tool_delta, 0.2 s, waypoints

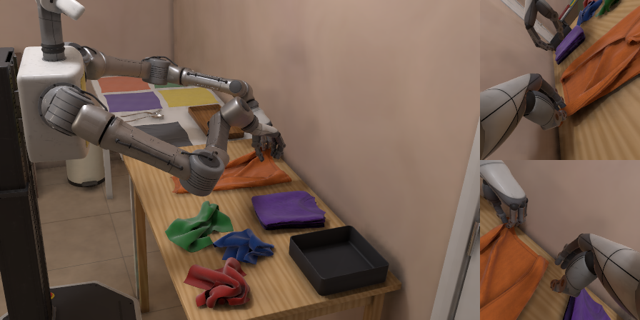R 127 842 1751, 14 99 2, 88 -13 46, 32, tips 15 27 134, 25 75 135, 6 75 135, -11 75 132. L 126 907 1968, 27 96 0, -46 13 88, 0, tips 18 -45 132, 24 -61 135, 6 -60 135, -11 -57 132. Base. Camera 1747, 2 44 90, 100 -4 0

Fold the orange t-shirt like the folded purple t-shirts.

R485469488503504488501t500499500i500500500m500501500r500501500 L499490496492500503500t500491496i499508497m500502499r500499500 B500500500
